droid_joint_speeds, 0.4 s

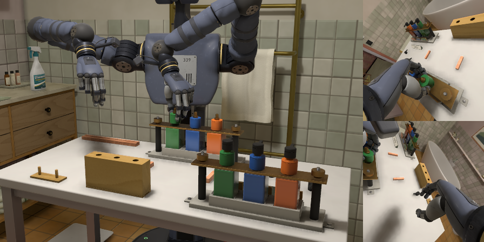R joints 135 64 -124 124 92 -53 29, 471 -211 1043, 1 0 -100, 86 51 0, 39, tips 15 20 124, 24 73 125, 6 74 126, -10 41 66, -22 39 60. L joints 129 5 -115 119 95 -86 145, 410 25 989, 0 0 -100, -76 -66 0, 27, tips 15 -25 124, 24 -68 125, 5 -66 124, -10 -40 61, -21 -40 55. Torso joints 643. Base. Camera 1655 211 1277, -96 -13 -24, -13 99 0

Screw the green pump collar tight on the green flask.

[0.00, 0.01, 0.00, 0.00, 0.00, 0.00, -0.01, 0.59, 0.000, 0.000, 0.000, 0.000, 0.000, 0.000, 0.000, 0.000, 0.000, 0.000, 0.000, 0.000, 0.000, 0.000, 0.000, 0.01, 0.57, -0.07, 0.50, -0.88, 0.73, -1.31, 0.88, 0.000, 0.000, 0.000, 0.000, 0.000, 0.000, 0.000, 0.000, 0.000, 0.000, -0.001, -0.007, -0.001, -0.003, -0.005, -0.001, 0.000, 0.000, 0.000]
